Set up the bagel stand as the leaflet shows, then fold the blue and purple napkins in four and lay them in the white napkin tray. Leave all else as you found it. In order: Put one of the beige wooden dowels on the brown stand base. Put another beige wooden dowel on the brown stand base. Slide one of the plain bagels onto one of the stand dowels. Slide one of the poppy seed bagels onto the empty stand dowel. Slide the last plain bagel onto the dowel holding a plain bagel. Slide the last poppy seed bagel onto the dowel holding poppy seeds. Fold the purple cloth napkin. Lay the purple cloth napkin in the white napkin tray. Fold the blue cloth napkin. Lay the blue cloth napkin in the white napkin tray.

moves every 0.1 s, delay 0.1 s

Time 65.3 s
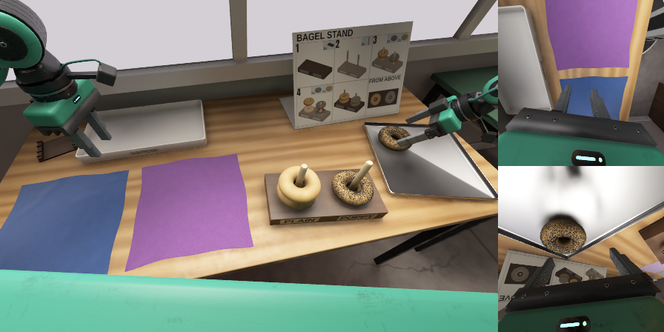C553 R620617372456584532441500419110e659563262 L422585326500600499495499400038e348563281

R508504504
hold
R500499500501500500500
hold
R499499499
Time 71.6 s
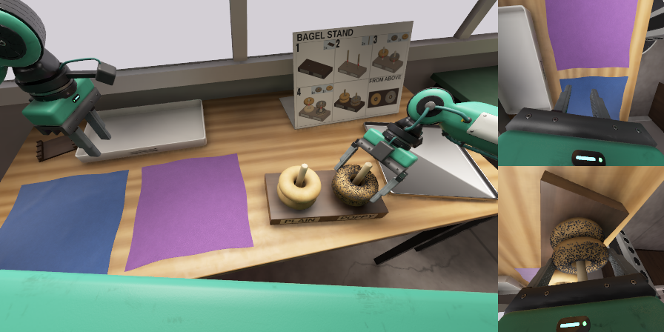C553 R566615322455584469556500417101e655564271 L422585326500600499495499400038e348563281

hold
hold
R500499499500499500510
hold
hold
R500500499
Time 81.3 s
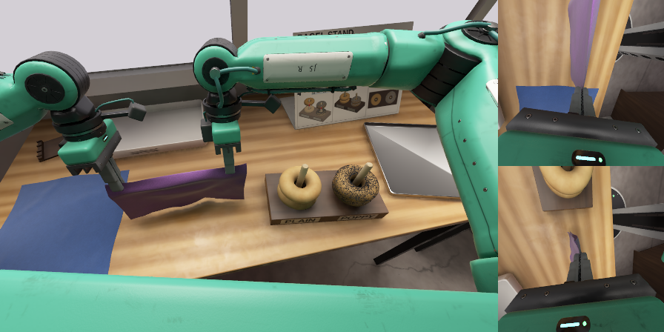C553 R490596319505596472516472405002e581543330 L432596308505596473515472405002e350569281

R502490491 L502490491493500499500
R501497496498500500500
hold
hold
hold
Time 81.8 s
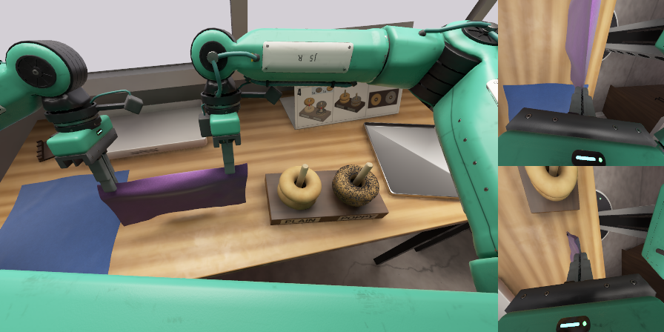C553 R490593316506593464515464408002e581544330 L432593305506593465515464408002e350568283

hold
hold
R501500499
hold
hold
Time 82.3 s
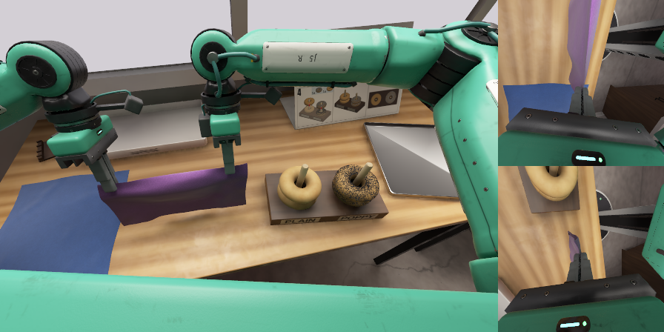C553 R490593316506593465515464408002e581544330 L432593305506593465515464408002e350568283

hold
hold
R501505501498500499500 L500505501498500500500
R500512504496500499500 L500512504496500500500e500503501
R499520511495500499500e495514502 L499520511494500499500
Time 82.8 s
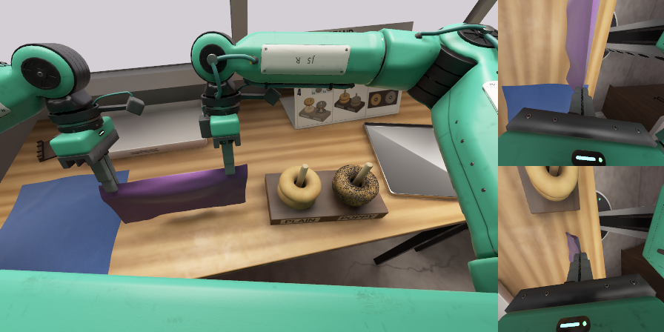C553 R490595317507592463515462409002e580544331 L432595305506592462515462409002e350568283

R498526517494500499500e491517503 L498526517493500499500
R497530522493500499500 L497530521493500500500
R497531525494500499500 L497531524495500500500e507507510
R497531526495500499500 L497530526496500499500e508505512
R496529526496500500500 L496528527496500499500
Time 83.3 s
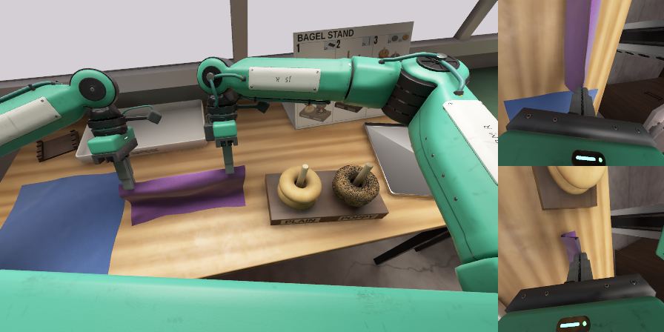C553 R488610328508587451514451414002e575555332 L430610317508587451514450414002e353573286

R496529526496500500500 L496529527496500500500
R497529527496500499500 L496529527496500500500e512504517
R497527527497500499500 L496527526497500500500e512501517
R497523525498500500500 L497522526498500500500
R497517523499500500500 L497517523499500500500
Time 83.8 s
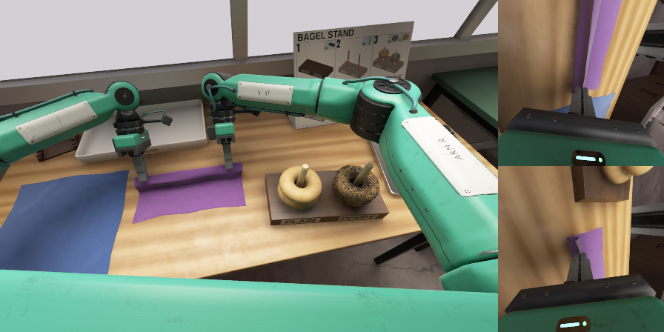C553 R486627345509582444513443419002e562568332 L428627334509582443513442419002e361577296

R498512520500500500518 L497512519500500500518
R499507513 L498507513e507502508
R500504507 L500503507e505497507
L501500503e502492505
R500499500 Le501494503
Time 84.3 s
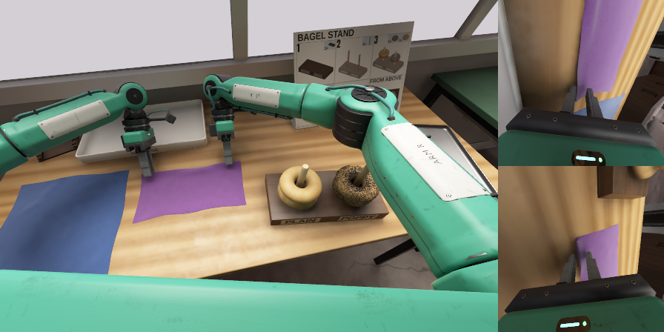C553 R485632352509582443513443419020e556570331 L427632340509581443513442420020e364577300

R500498499
L501498499
hold
L501498499
hold
hold
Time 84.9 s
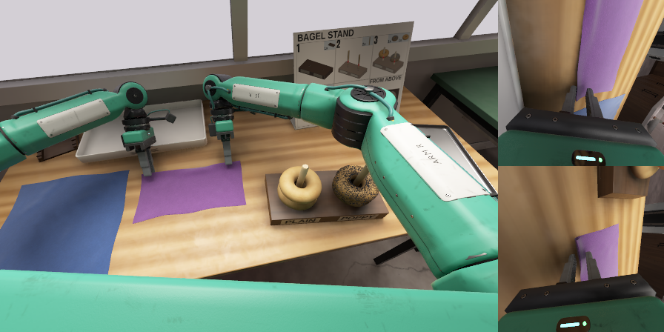C553 R484632352509582444513443419020e556570331 L427631341509582443513442419020e363576300

hold
R501498499
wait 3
R500495503 L500495503
R499490507 L499490508
R499481513 L499481513e506490510
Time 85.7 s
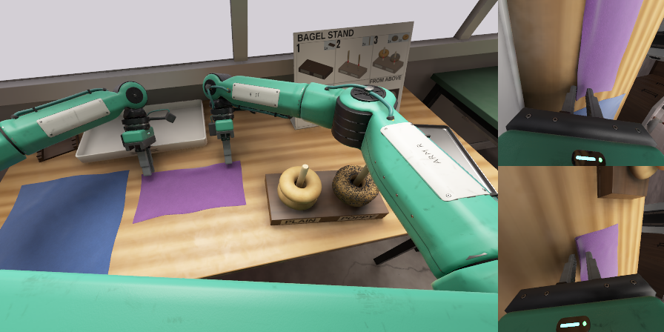C553 R484631353509582444513443419020e556569331 L426631341509582443513442420020e364576300

R501472516501500500532 L499473516501498501540e506480512
R509465509503500500500 L506470512503491504540e503480508
R519462499506502500500 L514473504505482507540e498487500
R532464488510503501500 L523483493507472510529e492492492
R542469478512504501500 L530493486510464513500e489493488
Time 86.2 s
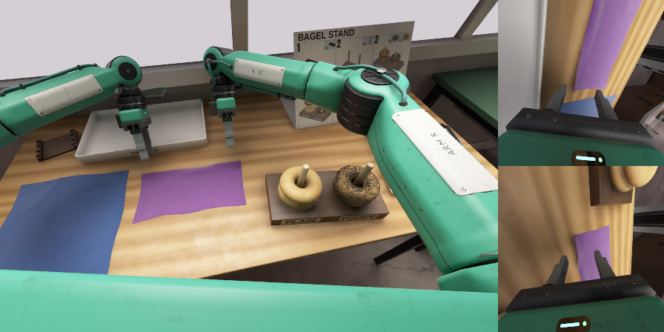C553 R488615358509585447512447416052e559560332 L429618347513584448528447420064e365568303

R547472473513505501500 L533498482511460515500e491494490
R547472473513505501500 L532499482511458515500e493493493
R547472472513504501500 L532499482510458515500
R548472472513504500500 L531499482510458514500
R549472473513505500500 L529499482510460514500
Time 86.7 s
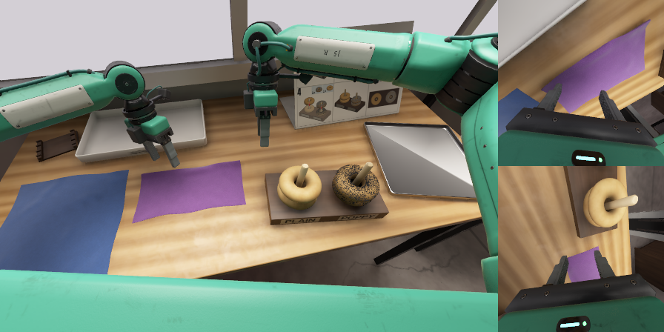C553 R512599345503595470506470405052e597545326 L445616339515597478588477458074e360563299

R548472473513505501500e555478466 L526498483510463513500
R546473474513504501500 L520498487508472510500
R543475475511504500500 L513499491504482506500
R532482482508503500500 L506500495502491503500
R519488488505502500500
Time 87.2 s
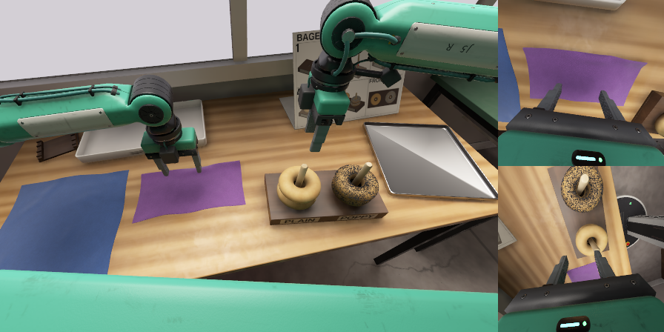C553 R537585331500600495498495400052e626535307 L457616332500600499599500514074e367562308

R509494494
R503498498501500499500
hold
R500499499500500500500
hold
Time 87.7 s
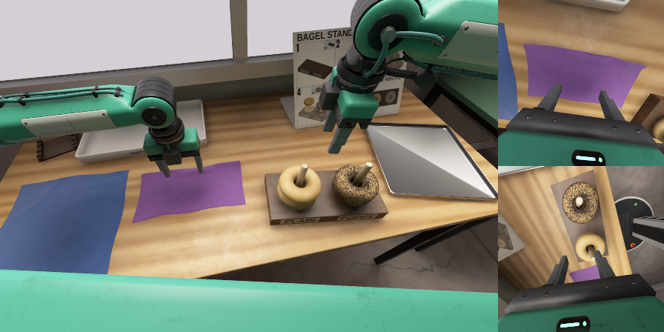C553 R543582328500600500496500400052e632534302 L458616332500600500599500516074e368561309

hold
L499499499
hold
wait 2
L501510498
L501522498
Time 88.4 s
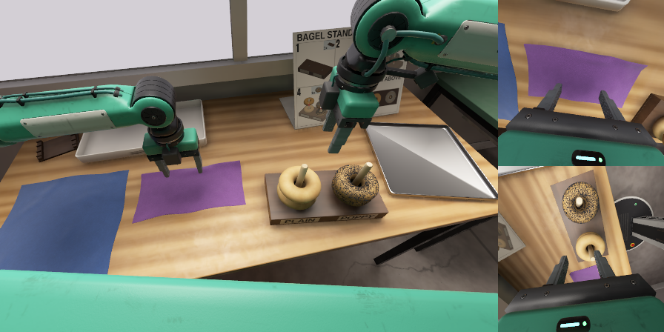C553 R543582328500600500496500400052e632534302 L457616332500600500599500516074e368561308

L501533498
L501537498e501515500
L501529498
L501516498
L501507499
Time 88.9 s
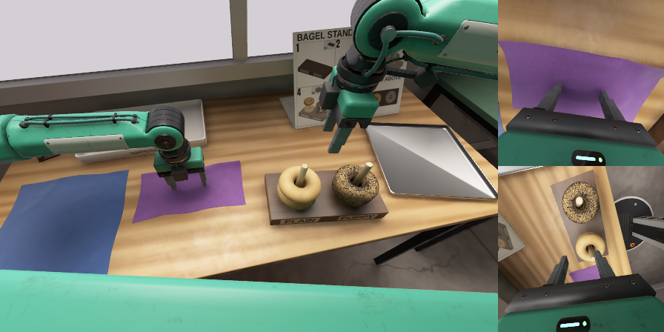C553 R543582328500600500496500400052e632534302 L458632331500600500599500516074e369569308

hold
L500499499499500499500
hold
hold
hold
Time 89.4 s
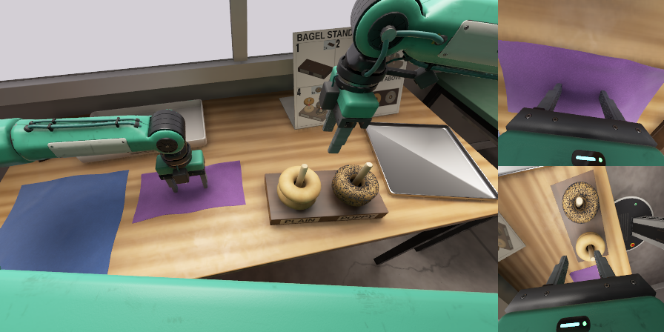C553 R543582328500600500496500400052e632534302 L458634331500600499599500516074e369570308

L500501499
L500502499
L500502499
L500503499
hold
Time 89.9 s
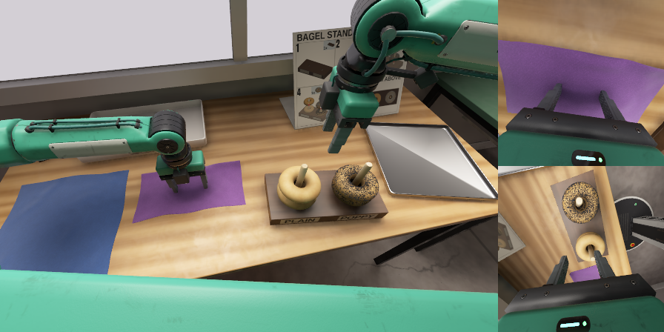C553 R543582328500600500496500400052e632534302 L458635331500600499599500516074e369570308

hold
hold
L500502499500500500500
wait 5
L500502499500499500490
L500502499500499500490
L500502499500500500490
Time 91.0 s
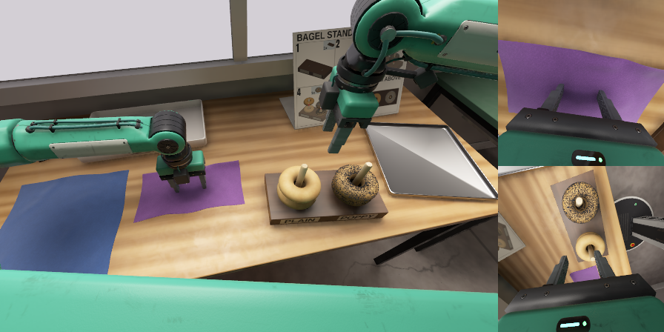C553 R543582328500600500496500400052e632534302 L458635331500600500599500517065e369570308

L500502499500501500490
L500502499500500500490
L500502498500500500490
L500502498500500500490
L499502499499500500490
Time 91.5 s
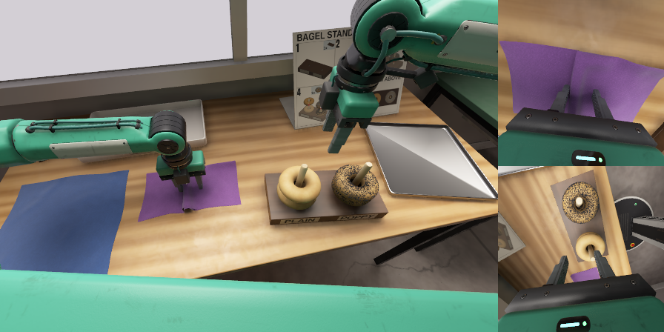C553 R543582328500600500496500400052e632534302 L458635331500600500599500517037e369570308

L499502499499500500490
L500502499500500500490
L500502498500500500490
L500502498500500500490
L500502499500500500491
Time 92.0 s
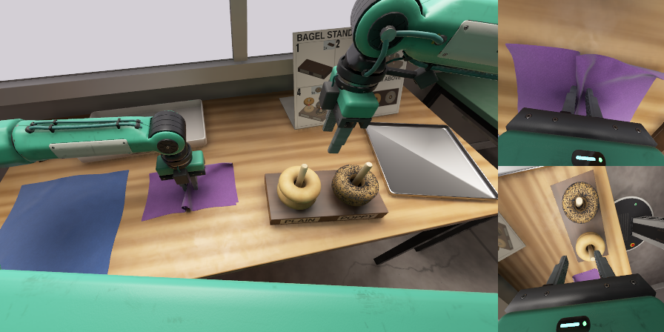C553 R543582328500600500496500400052e632534302 L458635331500600500599500517017e369570308

L500502499500500500492
L500503499500500500495
L500503499499500500495
hold
hold
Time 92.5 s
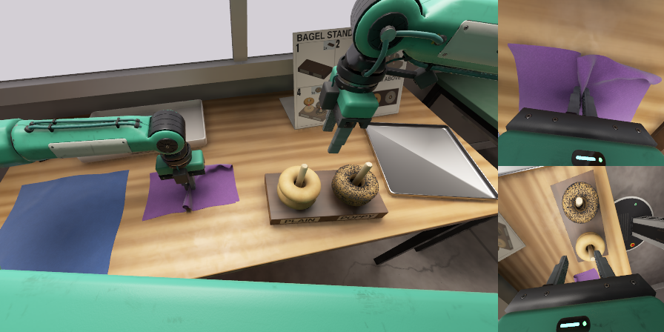C553 R543582328500600500496500400052e632534302 L458634331500600499599500517006e369570308

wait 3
L501500498
L501494498501501501500
L501482499
L501469499
L501457499
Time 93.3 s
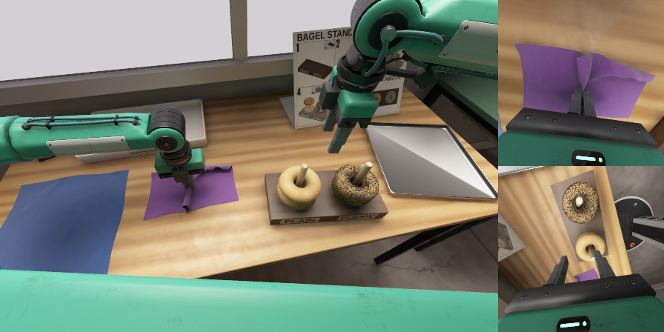C553 R543582328500600500496500400052e632534302 L458631331499600500599501516003e369568308

L500450500e499476502
Re500502501 L500449505e501474503
Re500502501 L499450512e503476504
L498454522e506478505
L497459533e508483507
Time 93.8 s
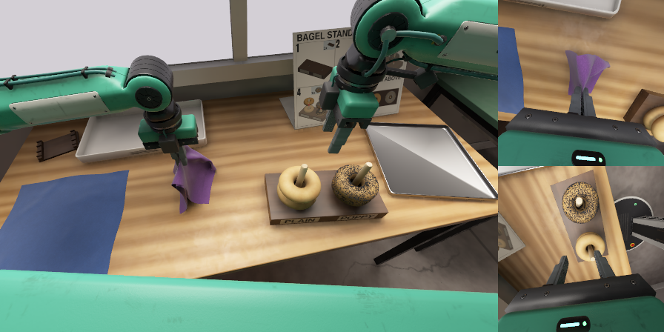C553 R543582328500600500496500400052e632534302 L458602335499600500599501516003e370553310

L497470542e511491510
L496482549500499500500e514494512
L495492554e517497514
L494497557501499500500e519499515
L495500557502498500500e520499515
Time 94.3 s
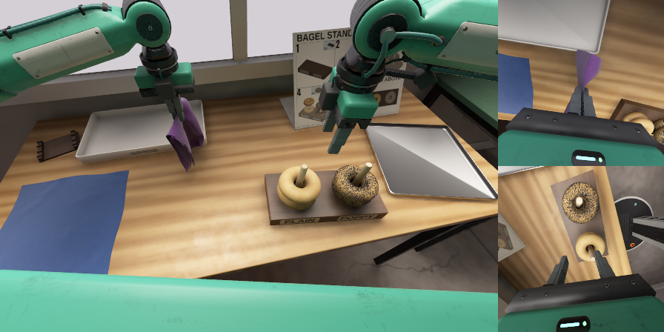C553 R543582328500600500496500400052e632534302 L456591358500600499599500517003e375550315

L495500556
L495500553501499501500
L495501547
L496502538
L497502530
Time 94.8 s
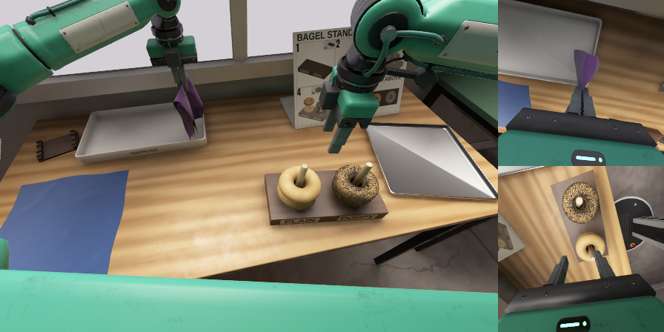C553 R543582328500600500496500400052e632534302 L453590390500600499598501519003e390550325

L498501520
L499501512
hold
hold
L499500499
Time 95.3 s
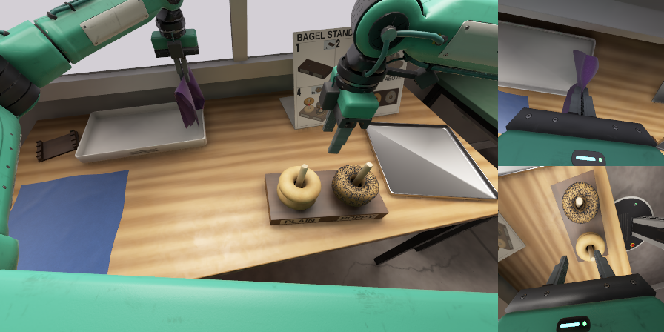C553 R543582328500600500496500400052e632534302 L452591398499600500598501519003e394550327

hold
hold
hold
hold
L500504499
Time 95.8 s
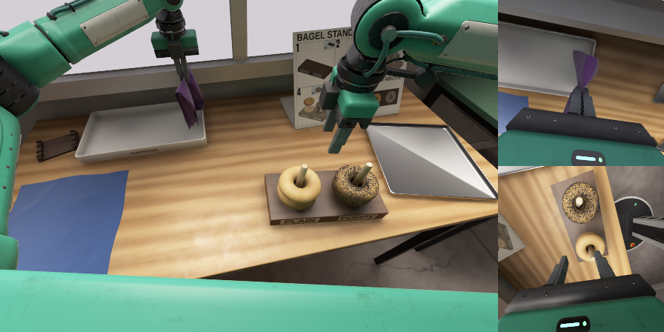C553 R543582328500600500496500400052e632534302 L452591398499600500598501519003e394550327

L499510499e500504500
L495517498500499499500e496505498
Re499500500 L489522497e490510497
L479521495
L470518493501500499500
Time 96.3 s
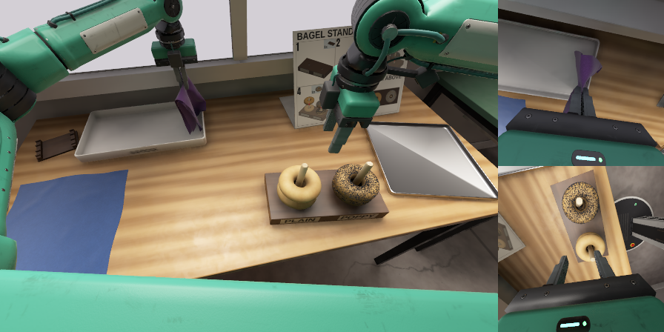C553 R543582328500600500496500400052e632534302 L449598398500600500598500520003e391552326

L466520492501500495500
L466520493502500491500
L469522493503500487500
L472524493503500483500
L476524494503500482500e473518474
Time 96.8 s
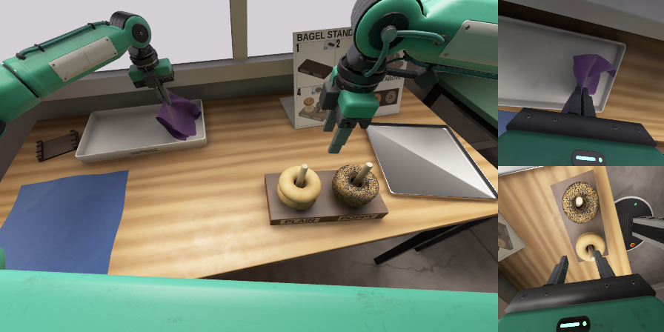C553 R543582328500600500496500400052e632534302 L432611395513599503597487520003e375561315

L480523495504500483500e478518476
L485522496504500484500e484520480
L487521497503500485500e488520482
L489519497503499486500e491517486
L491517497502499487517
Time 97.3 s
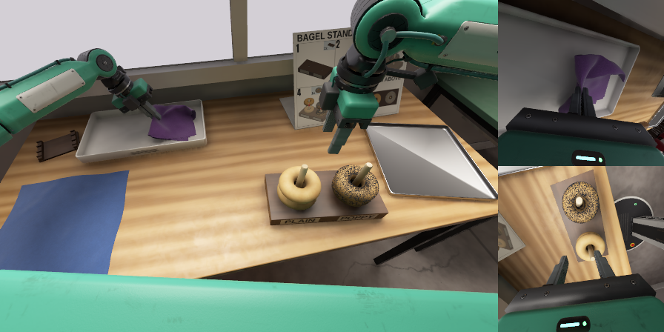C553 R543582328500600500496500400052e632534302 L422624393544590509588456517003e363572301

L493511498502500491500
L496507498501500495500
hold
hold
hold
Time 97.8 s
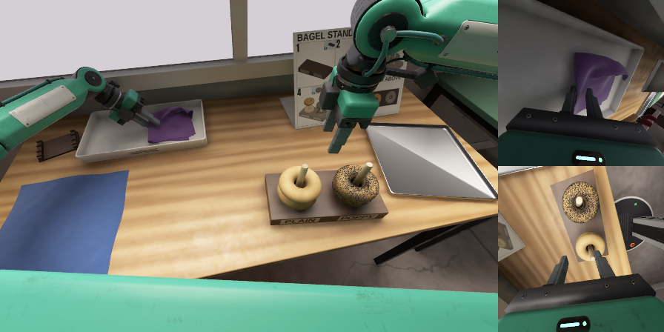C553 R543582328500600500496500400052e632534302 L418630392556582511580443517020e361577297

L501498499
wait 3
L497495498
L493490497
L487482496
L483475496501502500540
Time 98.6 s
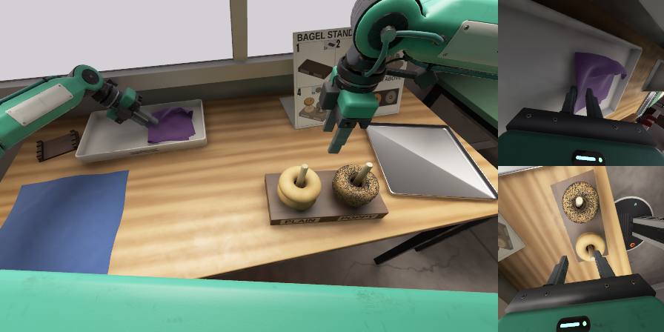C553 R543582328500600500496500400052e632534302 L417628392556582512580443517020e360576296

L487472496502508502540
L493474496504515506540
L502485498507526510534e512491519
L509496499508536513500e519492525
L513502500509540515500e522494527
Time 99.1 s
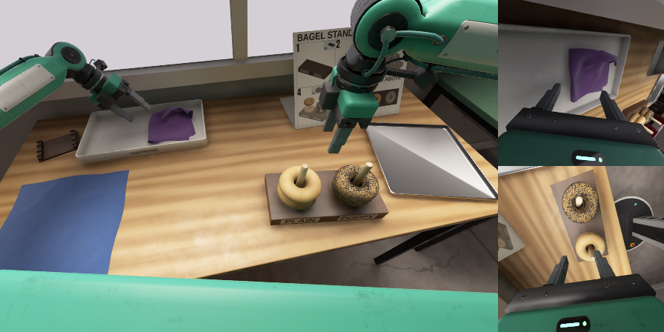C553 R543582328500600500496500400052e632534302 L412616390549587502586452486084e362570301

L513503500510542516500e521494524
L512503500511543516500e519493521
L511503501511542516500
L511504502510541516500
L511506503509538514500
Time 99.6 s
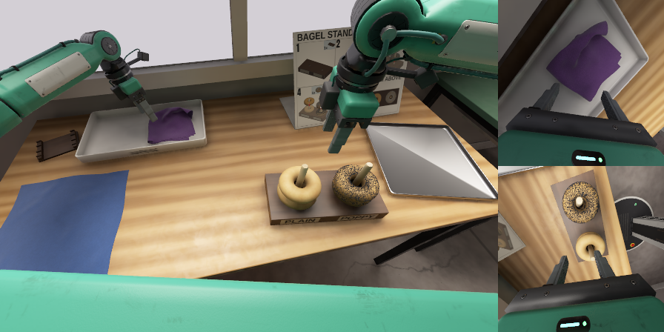C553 R543582328500600500496500400052e632534302 L417618391520598493561482423084e370567309

L509511502507529511500
L505516501505519507500
L502520500503510503500
L501523499e504507503
L501519499
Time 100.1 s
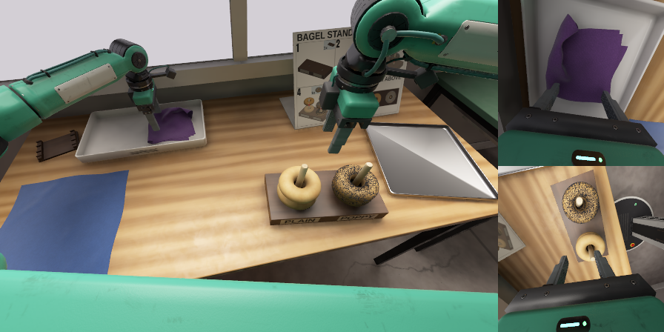C553 R543582328500600500496500400052e632534302 L421627392500600499518499402084e374569313

L501512499
L500506499
L500502499
hold
hold
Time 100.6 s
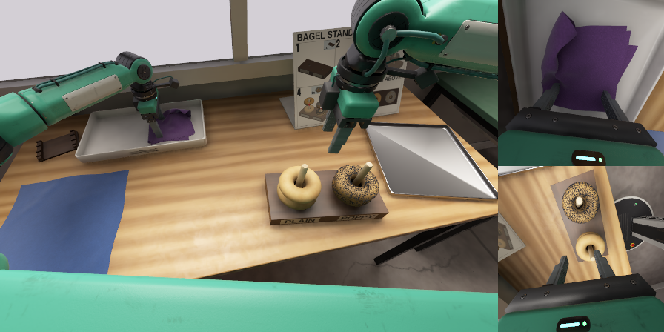C553 R543582328500600500496500400052e632534302 L421633393501600500519500402084e374570313

hold
L500493499
L500486499
L500477499
L500470499500499501500
L500466500
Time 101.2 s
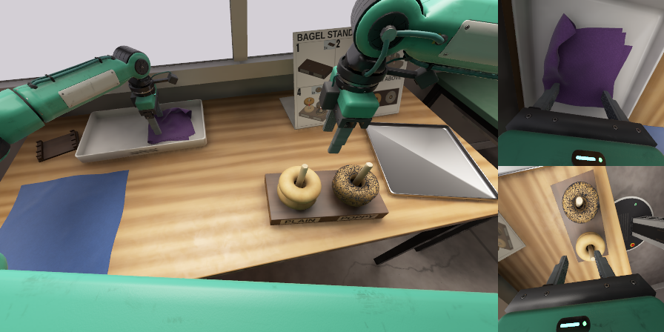C553 R543582328500600500496500400052e632534302 L421627392501600500519500402084e373568312

L500467499
L500475499
L500484499e501491501
L500491499
hold
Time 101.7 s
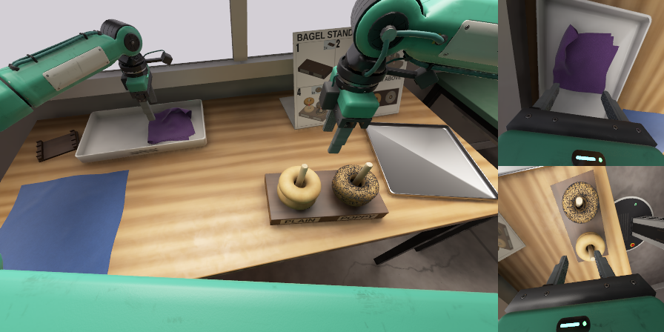C553 R543582328500600500496500400052e632534302 L421612393500600500520500402084e373562313

hold
L504500499503491499460
L509501499506481497460
L512503499508471495460
L515504499510462493474
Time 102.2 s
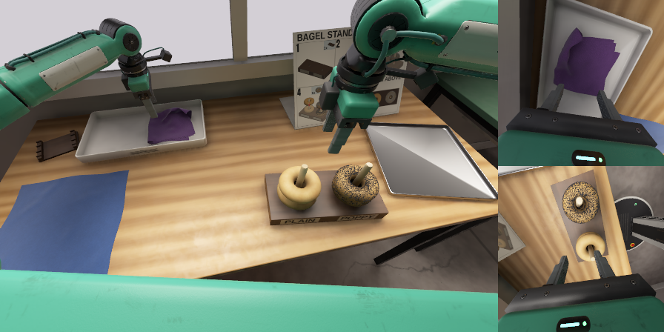C553 R543582328500600500496500400052e632534302 L423613392501600504534504406056e372563312

L517503498511459493500
L516503498511459493500e495504495
L516503499511458493500
L515503499511458492500
L514503498511459492500
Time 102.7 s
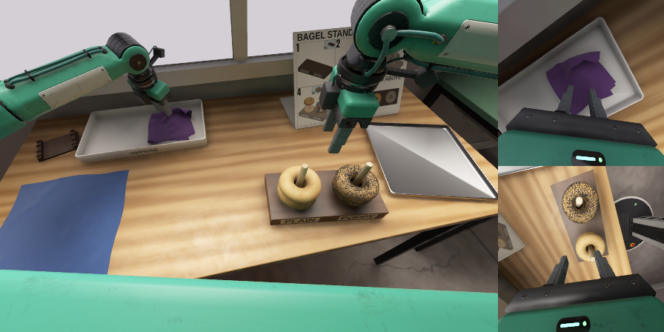C553 R543582328500600500496500400052e632534302 L431615392502596527590510458030e368566308

L513504498510461493500
L510509500508470495500
L506516503505481497500
L501521505502490498500e507510504
L499522506e505506503
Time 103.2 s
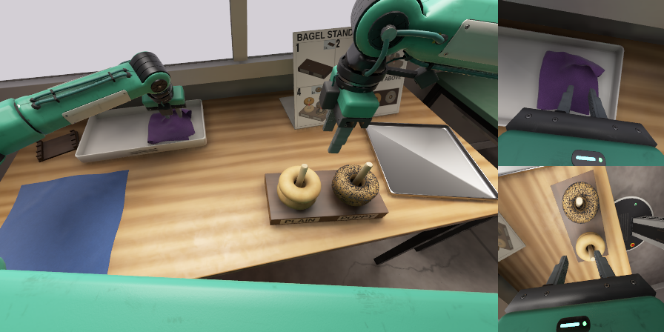C553 R543582328500600500496500400052e632533302 L437622393490591541598501521030e372573311

L498517509e506506504
L497510512
L497503515
L497499516
L497498516
